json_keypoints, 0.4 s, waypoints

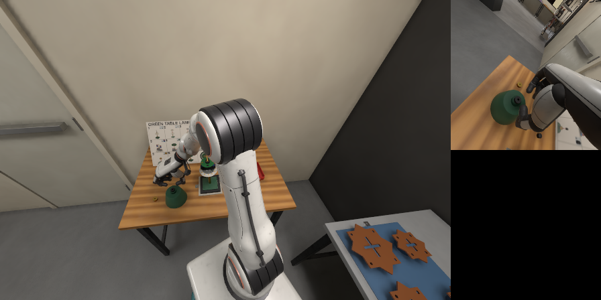R 553 138 113, 0 1 -100, 38 92 1, 23, tips 24 35 155, 24 98 157, 9 62 105, -14 56 94, -31 56 85. Camera 14 116 797, 64 -36 -68, -49 -87 0
{"arm": {"points": [552.5, 137.6, 232.7, 544.6, 118.5, 112.5, 561.0, 158.3, 112.8], "thumb": [24.0, 35.4, 154.6], "index": [23.6, 97.5, 156.7], "middle": [8.8, 61.8, 105.5], "ring": [-14.4, 56.4, 93.5], "little": [-30.5, 55.7, 84.9]}}

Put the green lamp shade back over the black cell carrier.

{"arm": {"points": [544.9, 141.8, 220.9, 537.5, 122.7, 100.7, 553.9, 162.6, 101.0], "thumb": [24.4, 35.3, 154.7], "index": [22.9, 98.0, 157.5], "middle": [8.8, 61.8, 105.4], "ring": [-14.6, 56.6, 93.7], "little": [-29.7, 55.6, 84.2]}}
